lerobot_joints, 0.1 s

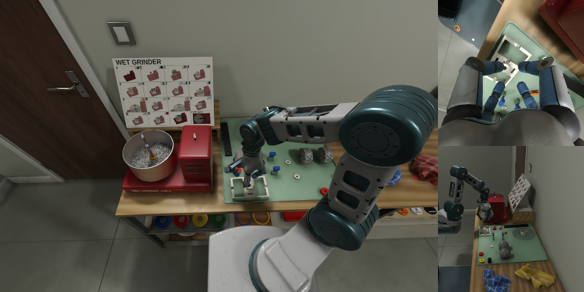R joints 55 -96 8 129 0 43 49, 376 54 129, 0 0 -100, 99 -14 0, 46, tips 0 -33 157, 33 0 157, 0 33 157, -32 0 157. Torso joints 589. Base. Camera 15 163 774, 62 0 -79, -1 -100 0
{"j1.pos": 55.4, "j2.pos": -96.2, "j3.pos": 8.0, "j4.pos": 129.0, "j5.pos": 0.1, "j6.pos": 43.2, "j7.pos": 48.6, "grip.pos": 29, "thumb_x.pos": 0.0, "thumb_y.pos": -32.7, "thumb_z.pos": 157.4, "index_x.pos": 32.6, "index_y.pos": 0.0, "index_z.pos": 157.2, "middle_x.pos": 0.0, "middle_y.pos": 32.5, "middle_z.pos": 157.2, "ring_x.pos": -32.5, "ring_y.pos": 0.0, "ring_z.pos": 157.4, "t1.pos": 589.1, "forward.pos": 0.0, "left.pos": 0.0, "turn_left.pos": 0.0}

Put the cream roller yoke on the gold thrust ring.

{"j1.pos": 57.7, "j2.pos": -95.4, "j3.pos": 11.4, "j4.pos": 133.1, "j5.pos": -0.3, "j6.pos": 35.4, "j7.pos": 49.2, "grip.pos": 29, "thumb_x.pos": 0.0, "thumb_y.pos": -32.8, "thumb_z.pos": 157.4, "index_x.pos": 33.7, "index_y.pos": 0.0, "index_z.pos": 157.2, "middle_x.pos": 0.0, "middle_y.pos": 33.2, "middle_z.pos": 156.9, "ring_x.pos": -32.7, "ring_y.pos": 0.0, "ring_z.pos": 157.4, "t1.pos": 589.2, "forward.pos": 0.0, "left.pos": 0.0, "turn_left.pos": 0.0}
